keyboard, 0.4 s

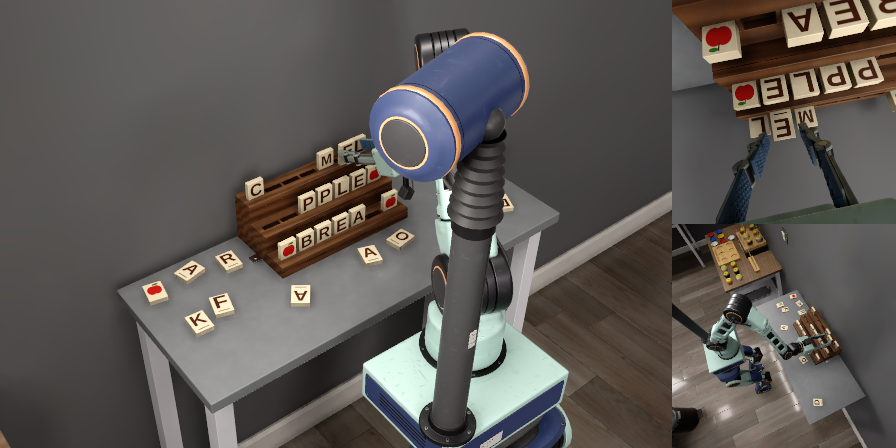R 51 1070 1617, -56 40 72, -77 6 -64, 53. Base. Camera 1245, 0 62 78, 100 0 0

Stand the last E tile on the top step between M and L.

> r21 s2 k2 q12 l25 x27
